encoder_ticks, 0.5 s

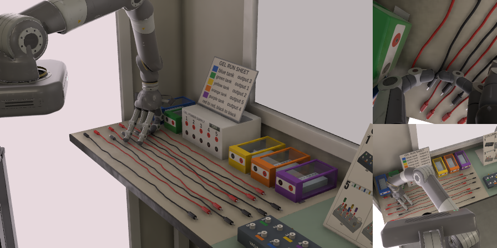R joints -37 73 24 78 -50 46 -168, 429 481 784, -3 -3 -100, -61 -79 4, 8, tips 0 -13 158, 30 121 160, 0 18 159, -30 121 160. Torso joints 888. Base. Camera 293 -1493 1590, 13 92 -36, 99 -14 -1
1631,2875,2321,2941,1477,2571,134,8,0,-13,158,30,121,160,0,18,159,-30,121,160,888,0,0,2048

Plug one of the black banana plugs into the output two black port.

1631,2877,2320,2940,1477,2569,135,4,0,-9,158,30,124,157,0,19,160,-30,124,157,888,0,0,2048
